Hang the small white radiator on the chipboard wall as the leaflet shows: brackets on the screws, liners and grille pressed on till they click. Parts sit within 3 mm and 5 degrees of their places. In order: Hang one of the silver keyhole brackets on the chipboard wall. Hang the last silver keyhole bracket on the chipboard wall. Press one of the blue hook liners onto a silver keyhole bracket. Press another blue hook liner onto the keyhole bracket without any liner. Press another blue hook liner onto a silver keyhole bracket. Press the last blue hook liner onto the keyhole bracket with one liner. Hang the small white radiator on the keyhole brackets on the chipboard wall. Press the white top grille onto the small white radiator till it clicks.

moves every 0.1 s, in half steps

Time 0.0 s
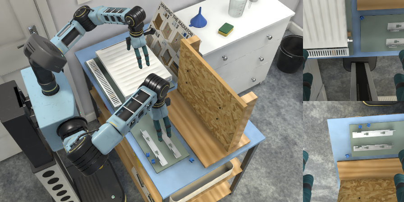C553 R500750409500600500455500589112t519434631i519566631m481566631r481434631e449703352 L479758508500600500545500411112t519566631i519434631m481434631r481566631e418733544

R497498500 L497500500
R497494500 L497496500
R497484500e503486502 L497484500e501486498
R497470500e502470501 L497468500e500470500
R497454500e502454501 L497452500e501454498
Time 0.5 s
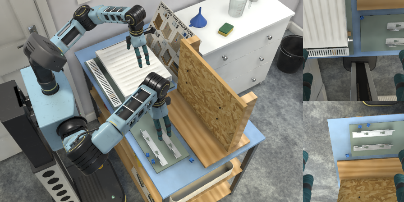C553 R500747409500600500455500589112t519434631i519566631m481566631r481434631e449701353 L479756508500600500545500411112t519566631i519434631m481434631r481566631e418731543

R496440499e500446503 L496440499e502446497
R496436499e501444506 L497438500e502444497
R497440500e502444504 L497440500e501446498
R497442500e502444504 L497444500e501446498
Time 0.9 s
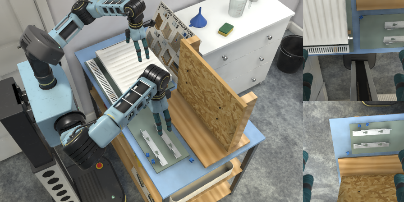C553 R500737409500600500455500589112t519434631i519566631m481566631r481434631e449692353 L479746508500600500545500411112t519566631i519434631m481434631r481566631e418721543

R497444500e503444502 L497444500e500446500
R496442502e502444504 L497444500e500444500
R496446502e503446502 L497446500e500446500
R496446502e503446502 L496446499e500448500
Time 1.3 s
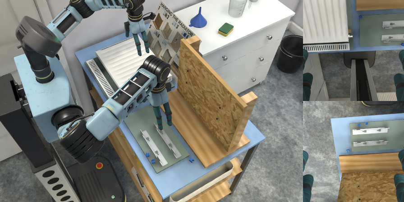C553 R500728409500600500455500589112t519434631i519566631m481566631r481434631e449682353 L479736508500600500545500411112t519566631i519434631m481434631r481566631e418712543

R497448500e502446501 L497446500e500448500
R497446500e502446501 L497446500e500448500
R497450500e502448501 L497450500e502450501
R497460500e504450498 L497460500e499456504
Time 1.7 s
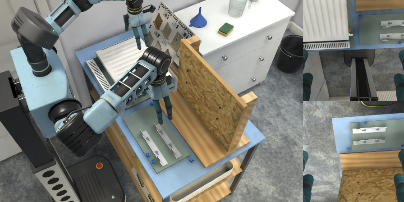C553 R500719410500600500455500589112t519434631i519566631m481566631r481434631e449673353 L479727508500600500545500411112t519566631i519434631m481434631r481566631e418703543

R496476499 L496476502
hold
R497496500
hold
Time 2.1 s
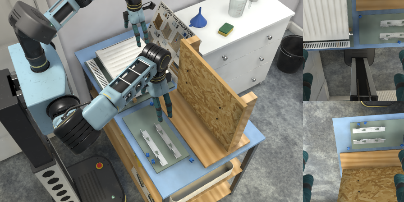C553 R500716409500600500455500589112t519434631i519566631m481566631r481434631e449669352 L479725508500600500545500411112t519566631i519434631m481434631r481566631e418699544

hold
L496498499
hold
B502506502
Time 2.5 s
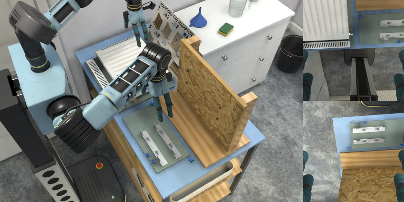C553 R500716410500600500455500589112t519434631i519566631m481566631r481434631e449669353 L479724508500600500545500411112t519566631i519434631m481434631r481566631e418699544

B506519508
B510534514
R493496518 B512543517
B512543517
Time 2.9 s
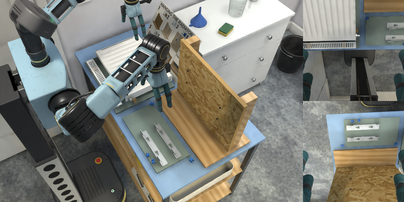C553 R499716424500600500452500588112t519434631i519566631m481566631r481434631e449668367 L475724521500600500548501412112t519566631i519434631m481434631r481566631e412700557

B510533514
B505517507
hold
hold
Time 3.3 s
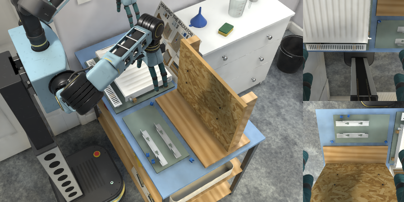C553 R496716439500600499450501587112t519434631i519566631m481566631r481434631e449670376 L470725536500600499550499414112t519566631i519434631m481434631r481566631e408699566

hold
hold
hold
hold
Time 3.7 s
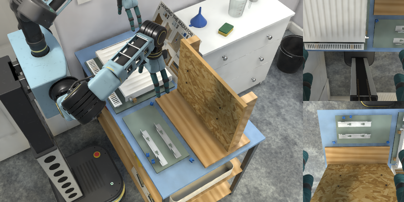C553 R497716436500600500450500587112t519434631i519566631m481566631r481434631e449669377 L471724533500600500550500413112t519566631i519434631m481434631r481566631e408699566

hold
hold
hold
hold
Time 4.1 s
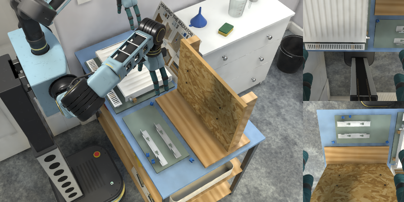C553 R497716436500600500450500587112t519434631i519566631m481566631r481434631e449669377 L470724533500600500550500413112t519566631i519434631m481434631r481566631e408699566

hold
hold
R546514506509494481500t500505500i500495500m500495500r500505500e527528481 L538466518492480479500t500497501i500504502m500504502r500496502e491468492
R598532505518490462500t500511500i500489500m500489500r500510500e539546471 L581432527485458460500t500489504i500517505m500517505r500483505e488448484
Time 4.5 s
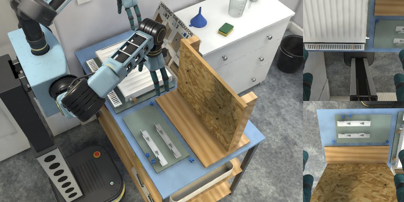C553 R499716437502600501450500586112t519435631i519565631m481565631r481435631e450670376 L472724534502600499552498414112t519566631i519434631m481434631r481566631e408698566

R639544504527484449500t500507502i500489503m500489503r500511503 L613410539477440447500t500495500i500505500m500505500r500495500e492448479
R652546504532482443500t500503500i500497500m500497500r500503500 L616412547472434448500t500492499i500507498m500507498r500493498
R651540514539478441500t500510499i500490499m500490499r500510499 L603430568466428454500t500499500i500502500m500502500r500498500
R643534526548476441500t500508498i500493498m500493498r500507498 L587448586458424460500t500488502i500518502m500518502r500482502
